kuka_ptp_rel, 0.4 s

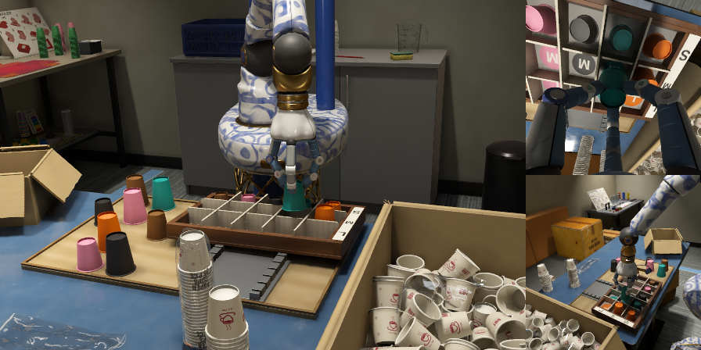R joints -26 26 -12 115 7 36 -50, 477 113 124, 8 0 -100, 50 86 4, 31, tips 0 -23 146, 20 12 146, -21 12 146. Torso joints 500. Base. Camera 1575 227 546, -93 -15 -34, -14 99 -4

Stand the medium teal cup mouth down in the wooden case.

PTP_REL {A1 -0.78, A2 2.02, A3 -0.32, A4 0.22, A5 -0.78, A6 -2.12, A7 1.16}
GRIP(16.0)
SET_index({index_x 0.6, index_y -1.4, index_z 0.1})
